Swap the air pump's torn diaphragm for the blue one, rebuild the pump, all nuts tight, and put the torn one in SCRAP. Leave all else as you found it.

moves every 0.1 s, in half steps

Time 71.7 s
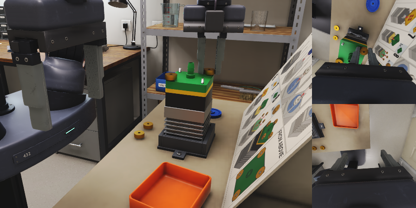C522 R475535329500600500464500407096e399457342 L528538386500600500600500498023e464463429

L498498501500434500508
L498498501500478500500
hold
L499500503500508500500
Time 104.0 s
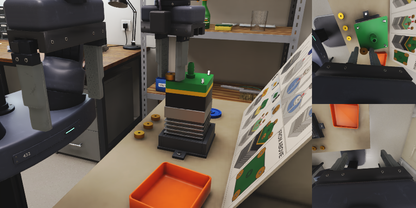C522 R475535329500600500464500407096e399457342 L508538377500600500577500437031e451459428

L499498503500618500500
L499500503500616500500
L499498503500618500500e523500517
L499498503500618500500
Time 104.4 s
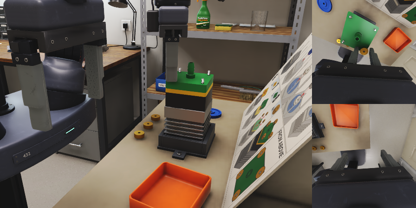C522 R475535329500600500464500407096e399457342 L508538377500600500487500401031e457459433

L498498501500618500500
L498500501500618500500
L499500503500618500500
L499498503500620500500
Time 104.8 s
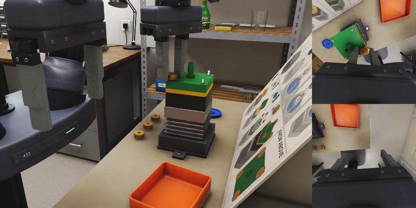C522 R475535329500600500464500407096e399457342 L508538377500600500415500447031e462459438

L499498503499620498500
L499498503499618498500
L499500503500616500500
L498500501500616500500
